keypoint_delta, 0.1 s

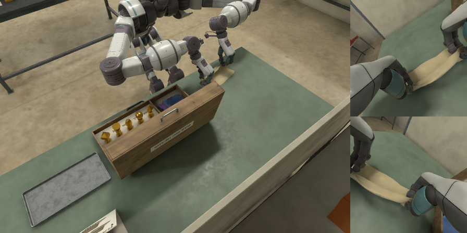R 138 1005 1045, -8 99 7, 72 10 -69, 0, tips 22 50 151, 30 68 154, 6 66 153. L 274 995 1193, -9 99 8, -70 -12 70, 0, tips 23 -50 152, 30 -68 154, 6 -64 152. Base. Camera 1056, -3 79 61, 100 4 0

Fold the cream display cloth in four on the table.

R495510506494499504494500505t503519492i499485494m500496498 L494514506496499504497500505t502479491i499515493m500503498 B500500500
